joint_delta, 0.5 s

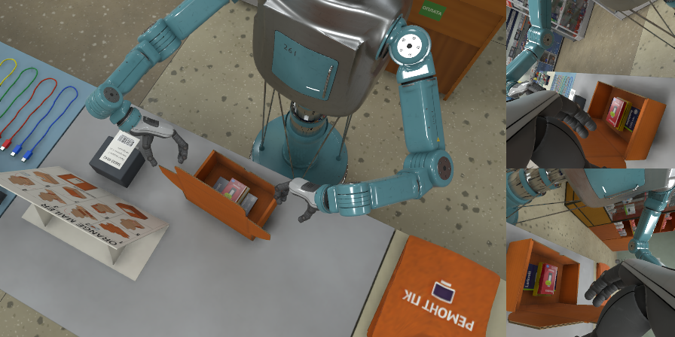R joints 68 26 -34 64 95 -98 -115, 564 -155 1090, 40 40 -82, -70 72 1, 54, tips 15 12 125, 21 80 125, 4 81 125. L joints 56 41 -32 98 90 -87 -72, 499 192 1081, 37 -10 -92, 27 96 0, 54, tips 15 -12 125, 21 -81 126, 4 -81 125. Torso joints 372. Base. Camera 834 305 2170, -32 -22 -92, -54 84 -1

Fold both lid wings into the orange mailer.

R499501499505498503505501t500501500i500501500m500501500 L597372472253566411123499t500500500i500500500m500500500 B500500500
